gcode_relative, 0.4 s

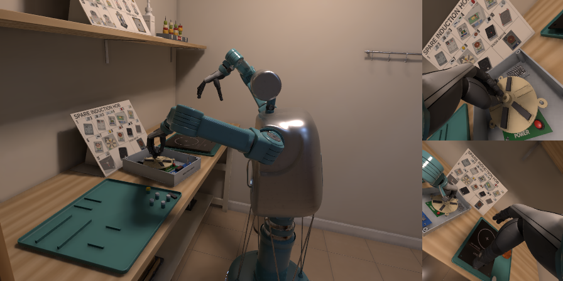R 425 -121 330, 0 0 -100, 100 0 0, 96, tips 15 -12 123, 21 106 124, 4 106 125. L 605 113 82, 2 0 -100, -100 4 -2, 9, tips 15 -34 125, 24 -59 125, 6 -57 126. Base. Camera 82 1102 529, 24 -92 -32, -96 -27 6

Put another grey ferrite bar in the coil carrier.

T2 G91 G1 X-11.6 Y-46.4 Z-17.8 A0.1 B-0.3 C-9.2 S0.0
